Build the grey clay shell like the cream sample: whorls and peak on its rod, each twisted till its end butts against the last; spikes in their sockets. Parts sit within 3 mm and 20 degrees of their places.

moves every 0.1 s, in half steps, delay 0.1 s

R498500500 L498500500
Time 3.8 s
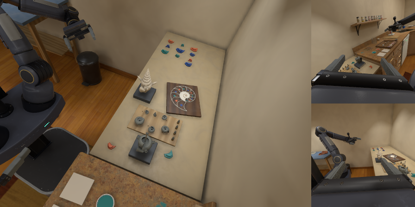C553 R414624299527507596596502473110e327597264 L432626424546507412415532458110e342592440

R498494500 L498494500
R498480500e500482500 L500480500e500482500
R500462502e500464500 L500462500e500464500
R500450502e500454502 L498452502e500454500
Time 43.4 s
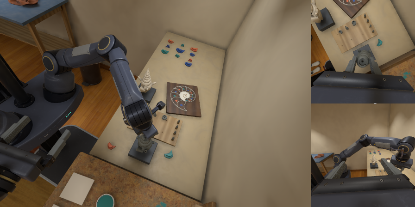C553 R442610308527507596596502473110e354583273 L516664336521594526563507423039e471607393

hold
hold
L498498502
hold
L498498502498498500500
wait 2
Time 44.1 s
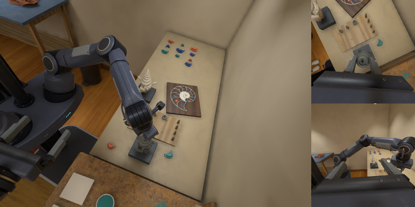C553 R442610308527507596596502473110e354583273 L516664336521594526564507423039e471607393

hold
L498506502
L498516502500502500500
L500526504
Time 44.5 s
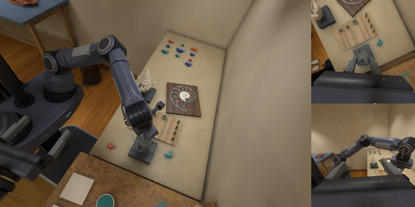C553 R442610308527507596596502473110e354583273 L516666336521594525563507423039e472608393

L500534504
L498544502
L498548502500502500500
L498536502500510500500
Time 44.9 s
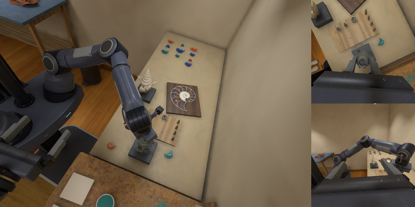C553 R442610308527507596596502473110e354583273 L516675336521594526563507422039e473611393

L498518502500518500500
L498504500500530500500
L500500500500538500500
L500500500500540500500
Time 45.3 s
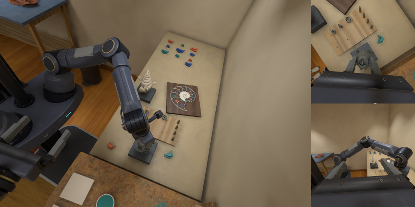C553 R442610308527507596596502473110e354583273 L516678336526594521546507412039e474610396

L498500500498540500500e507500528
L498500500498532500500
L498500502500522500500
hold
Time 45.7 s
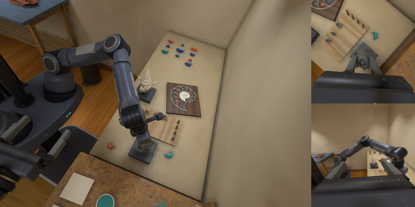C553 R442610308527507596596502473110e354583273 L516678336530594514524507403039e475610401

hold
L498500502500500500500
hold
L498500502500500500514
L498500502500500500511
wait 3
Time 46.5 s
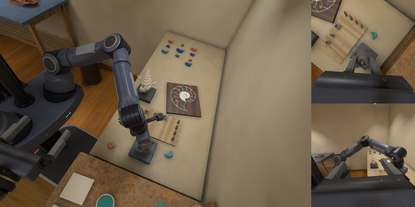C553 R442610308527507596596502473110e354583273 L516678336530594514523507403044e475610401

hold
L498494502
L496482500
L492466498
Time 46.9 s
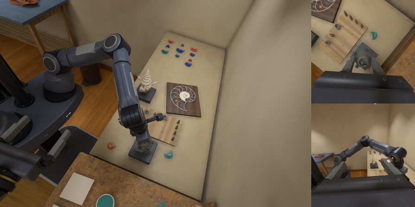C553 R442610308527507596596502473110e354583273 L516677336530594514523507403050e475609401

L492456504500504500500
L499458514500510500500
L516482539500522500500
L533510565498532500500
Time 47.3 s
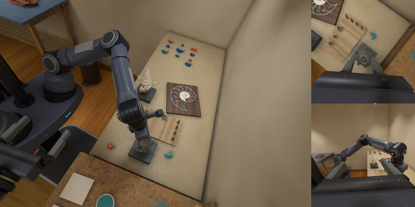C553 R442610308527507596596502473110e354583273 L515670337531594513518507402050e473605406

L545532584498540500500
L548540590500546500497
L548548592500548500500
L546554592500548500500e502532594
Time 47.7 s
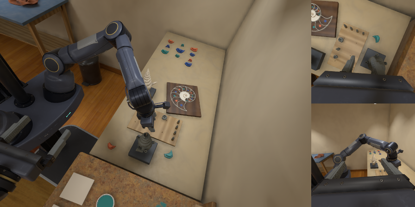C553 R442610308527507596596502473110e354583273 L525677354533594503487507401050e474607425

L545556588498548500500
L545558588498550500500
L546558590500550500500
L543556584500546498500
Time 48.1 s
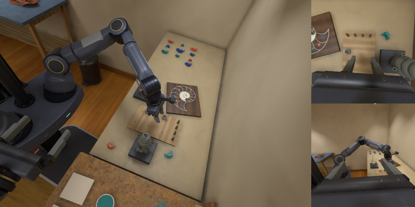C553 R442610308527507596596502473110e354583273 L535689373531594490454506411047e474615443

L537556575500540498500
L528554555500532500500
L519546529500518500500
L508532510
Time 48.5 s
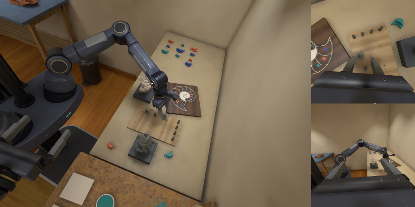C553 R442610308527507596596502473110e354583273 L543701386528594482432506427047e474625451

L502516502
hold
hold
hold
